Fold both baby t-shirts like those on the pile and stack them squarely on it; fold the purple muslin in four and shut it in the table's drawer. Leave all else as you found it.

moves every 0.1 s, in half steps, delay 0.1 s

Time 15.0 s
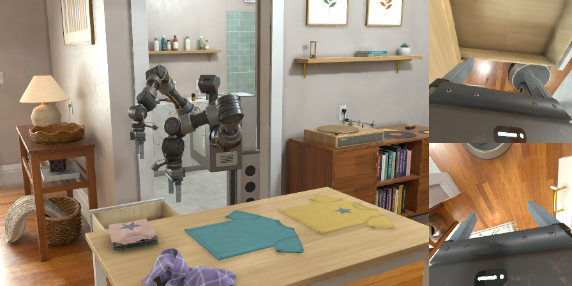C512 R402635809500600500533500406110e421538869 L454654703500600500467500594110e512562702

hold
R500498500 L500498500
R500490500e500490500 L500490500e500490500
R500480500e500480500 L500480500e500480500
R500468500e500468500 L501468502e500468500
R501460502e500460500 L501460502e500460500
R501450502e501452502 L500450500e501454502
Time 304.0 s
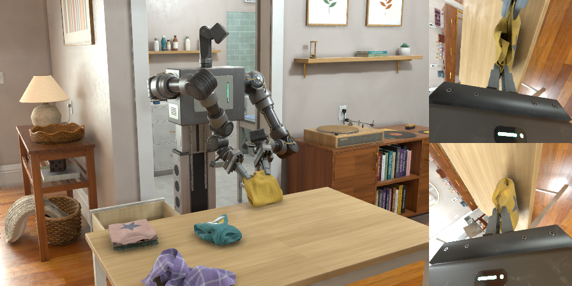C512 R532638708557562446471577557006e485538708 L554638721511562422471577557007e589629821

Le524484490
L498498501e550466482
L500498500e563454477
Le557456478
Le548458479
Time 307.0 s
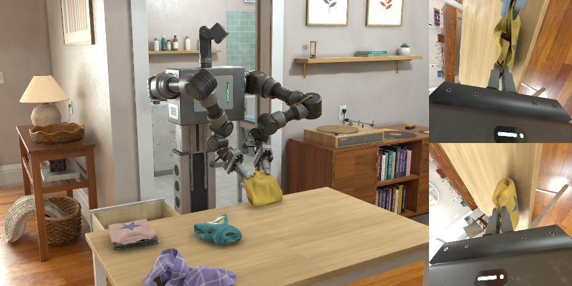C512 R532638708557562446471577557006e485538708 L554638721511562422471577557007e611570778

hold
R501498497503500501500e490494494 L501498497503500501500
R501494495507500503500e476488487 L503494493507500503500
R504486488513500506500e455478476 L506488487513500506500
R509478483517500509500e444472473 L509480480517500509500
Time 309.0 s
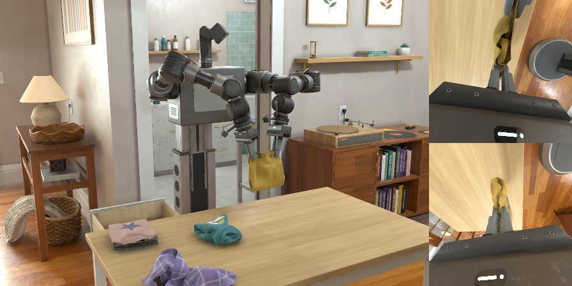C512 R536612693529596501455513588006e459520699 L559612705482596478455513588007e606541771

R468456489517500509500 L470456488517500509500e454442478
R474468492513500506500 L473466493513500506500e463456485
R484478496 L484478496509500504500e473470490
R493490497504500502500 L495490499e485484495
hold
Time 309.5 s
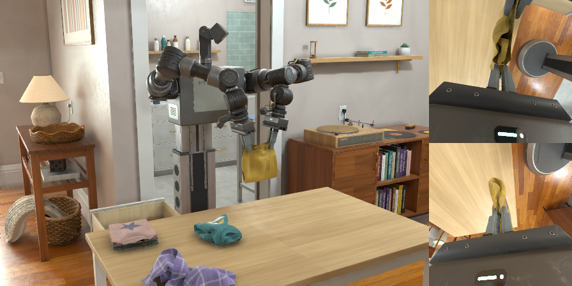C512 R530603691524596512455500589006e456514700 L553603703477597489455500589007e596529765

R500500500
hold
L498500501
hold
hold
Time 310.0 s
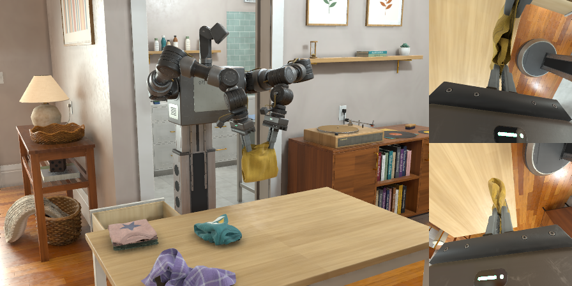C512 R530603691523596512455500589006e456514700 L553603703477597489455500589007e596529765

hold
L498500501
hold
L498500501
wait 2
B503500496
B513500484
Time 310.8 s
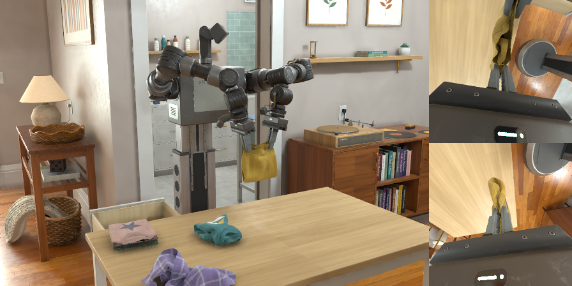C512 R530603691523596512455500589006e456514700 L553603703477597489455500589007e596529765

B528499467
B541498452
R496508486 L496508486 B550497442
B555497436
B555497436
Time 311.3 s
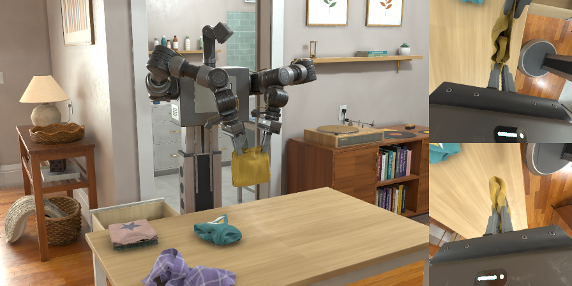C512 R518603671525597508467500594006e445514690 L542603680476597491467500594007e592529736

B551497440
B544498448
B532499463
L502498503 B518499480
R504496507 B509500490
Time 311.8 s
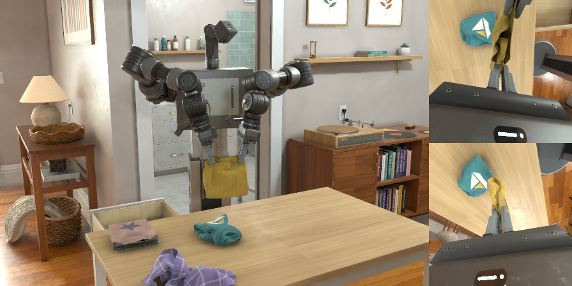C512 R493604643526596504486500599006e426514677 L518604647475597497486499599007e580529693

R506494510 L506494510498500501500 B510500493
B519499486
B531499478
B542499473
R495508487 L495508487 B551498468
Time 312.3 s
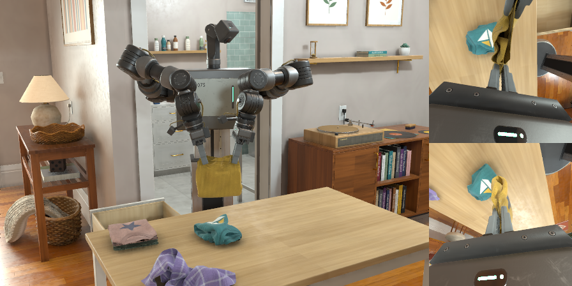C512 R487602637526597501492501600006e422514672 L512602639474597497492501600007e576529679

B556498462
B560498460
B562498459
R497500499 B562497458
B561497458
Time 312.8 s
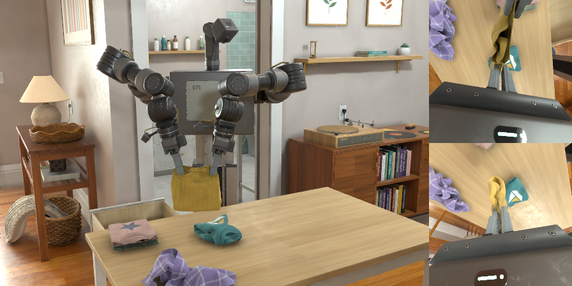C512 R467603608526597498505500600006e407514653 L492603607474597501506500600007e561529639

B557498463
B551498468
B542499472
R504496507 B532499478
B522499485
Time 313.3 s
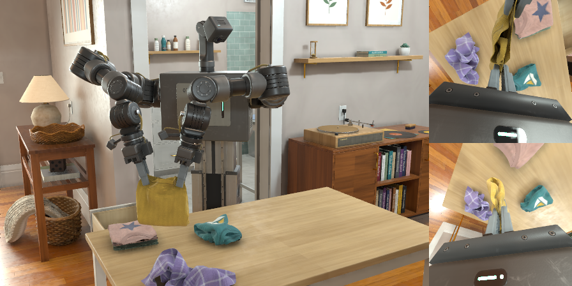C512 R443603584526596495519500598006e391514638 L468604579475597505519499598007e541529603

R505496504 L504496507 B511499492
hold
L505496504
R503496505
hold
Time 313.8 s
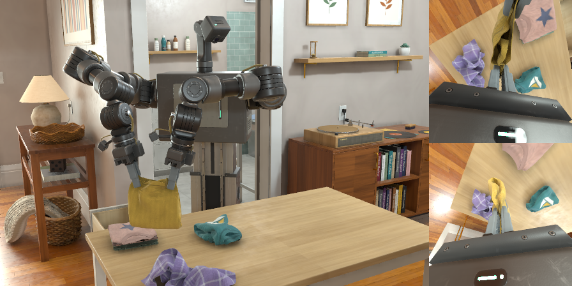C512 R439603580526596495521500598006e388515634 L464603575475597506522500598007e537529596

hold
hold
hold
hold
hold
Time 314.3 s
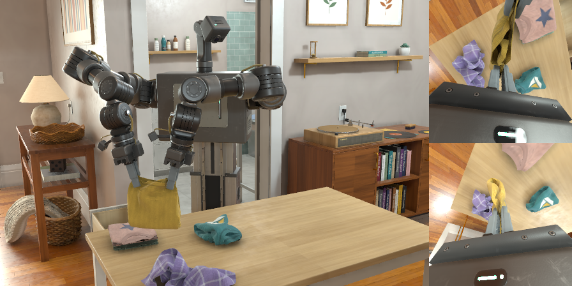C512 R438603580526596494522500598006e388514635 L463603575475597506522500598007e536529596

hold
hold
hold
hold
hold
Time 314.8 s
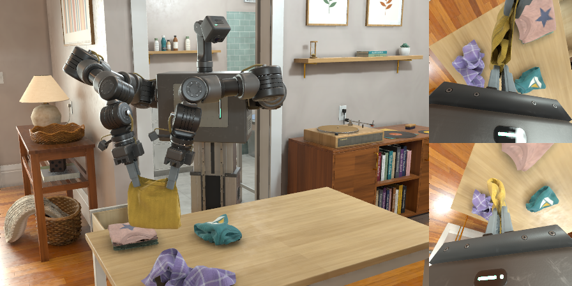C512 R438603580526596494522500598006e388514635 L463603575475597506522500598007e536529596

R495500503 L494500506500500500500
R485500506500498500500 L487500510500498500500
R471500515500494500500 L472500519500494500500
R457500521500490500500 L461500528500490500500
R447500529500488500500 L449500540500488500500
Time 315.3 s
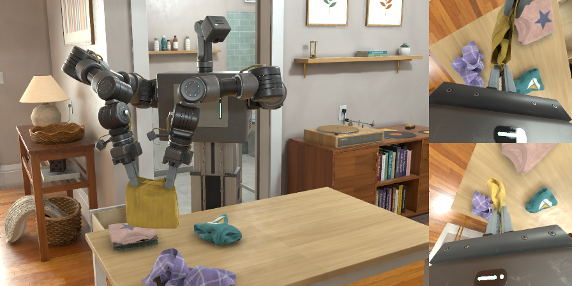C512 R436603581526597495520500598006e385514636 L461603576475597505520500598007e535529596

R442502532500488500500 L445502544500488500500
R443502534500486500500 L446502546500488500500
R445504533500486500500 L449504547500486500500
R449504535501486502500 L451502548500486500500e460488515
R454504537501486502500 L454504548500486500500e461482516
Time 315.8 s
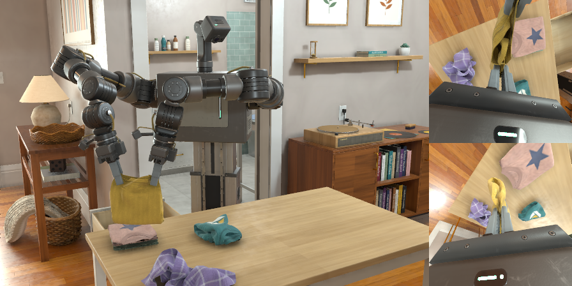C512 R422604589526596497509501600006e374513643 L448604587474597502509500600007e525531598

R458504539501486502500e461506528 L460502550500486500500
R464504540500486500500 L463506552500486500500
R469506542502486499500 L467506554500488500500
R473506541500486500500 L473506556500486500500
R480508545500486500500 L478506557500486500500
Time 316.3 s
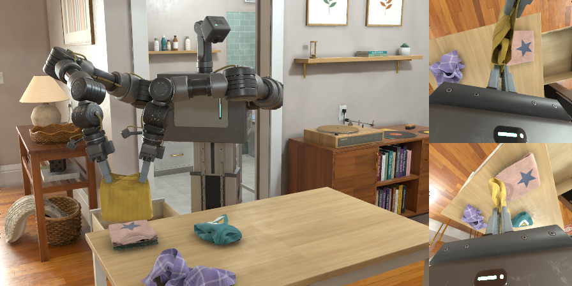C512 R412605598526597501497500600006e365514649 L438605599474597499497500600007e516530601

R484508547500484500500 L479508559500486500500e473492514
R486512548503484501500 L481512558500486500500e473484516
R484516547501484502500e471518522 L480514561500484500500e468492517
R484520547500484500500e468524521 L482520560500484500500e466510518
R485520546500484500500 L482522560500484500500e464514517
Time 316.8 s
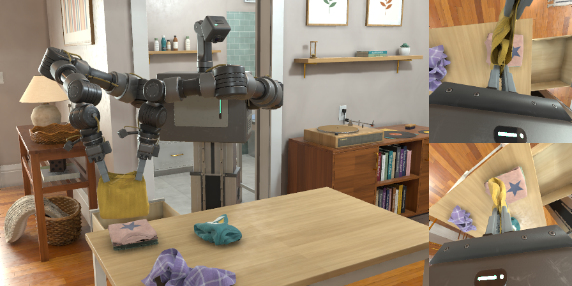C512 R407608610525597504483500599006e357517657 L432608615475597495483500599007e507529606

R488524547500484500500 L484524559500484500500
R489526548500484500500 L487526561500484500500
R492528549502484499500 L488528563501484502500
R493528546502484499500e477528516 L488528563501484502500
R493528544500486500500e477532516 L492526556500486500500
